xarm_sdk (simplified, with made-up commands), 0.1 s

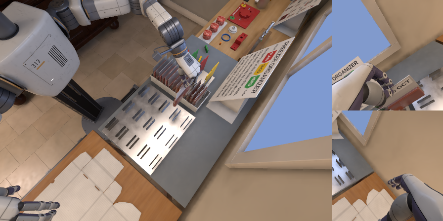R 450 -401 465, 0 0 -100, 100 0 0, 96, tips 15 -12 123, 21 106 124, 4 106 125, -13 107 122, -28 104 102. L 686 148 317, 4 -10 -99, -95 29 -7, 0, tips 15 -42 123, 24 -52 125, 6 -52 125, -10 -43 56, -22 -42 51. Base. Camera 730 -209 906, -12 33 -94, 93 37 1
right.set_servo_cartesian([450.2, -400.8, 464.8, -180.0, 0.0, 90.0])
right.set_gripper_position(850)
right.move_thumb(14.9, -12.0, 123.1)
right.move_index(21.1, 105.7, 124.2)
right.move_middle(3.9, 106.3, 125.3)
right.move_ring(-12.5, 106.7, 121.6)
right.move_little(-28.1, 104.4, 102.2)
left.set_servo_cartesian([685.8, 148.4, 316.8, -176.2, -4.6, -107.5])
left.set_gripper_position(0)
left.move_thumb(15.1, -42.0, 123.4)
left.move_index(24.0, -52.0, 125.2)
left.move_middle(6.4, -51.7, 125.0)
left.move_ring(-10.0, -43.1, 55.6)
left.move_little(-21.8, -42.0, 51.0)
base.move(0.0, 0.0, 0.0)

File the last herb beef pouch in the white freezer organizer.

right.set_servo_cartesian([449.8, -401.0, 464.9, -180.0, 0.0, 90.0])
left.set_servo_cartesian([734.7, 184.2, 323.8, -176.0, -5.5, -107.5])
left.move_thumb(21.1, -81.9, 97.5)
left.move_index(17.9, -30.5, 113.6)
left.move_middle(3.6, -28.7, 109.1)
left.move_ring(-10.1, -43.4, 55.3)
left.move_little(-21.1, -41.1, 51.8)
